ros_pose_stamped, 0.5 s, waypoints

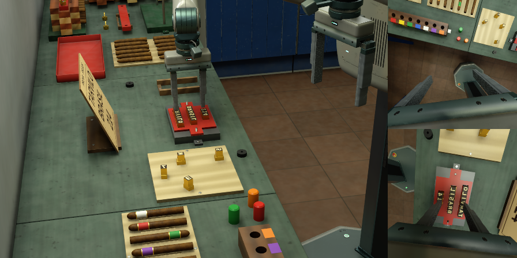R 507 -317 69, 0 0 -100, 93 -36 0, 69. L 460 249 325, 0 0 -100, 0 -100 0, 128. Base. Camera 1361 1184 921, -44 -76 -48, -86 51 -3
right_pose: {position: {x: 0.5075, y: -0.3170, z: 0.0690}, orientation: {x: -0.824, y: -0.566, z: -0.002, w: 0.001}}
right_gripper: {position: 0.0686}
left_pose: {position: {x: 0.4596, y: 0.2489, z: 0.3252}, orientation: {x: 1.000, y: 0.000, z: -0.001, w: 0.001}}
left_gripper: {position: 0.1280}
base: {forward: 0.0000, left: 0.0000, turn_left: 0.000}

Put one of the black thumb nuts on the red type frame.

right_pose: {position: {x: 0.5227, y: -0.5022, z: 0.0742}, orientation: {x: -0.816, y: -0.579, z: -0.002, w: -0.001}}
right_gripper: {position: 0.0376}
left_pose: {position: {x: 0.4593, y: 0.2480, z: 0.3255}, orientation: {x: 1.000, y: 0.000, z: -0.001, w: 0.000}}
base: {forward: 0.0001, left: 0.0001, turn_left: 0.000}
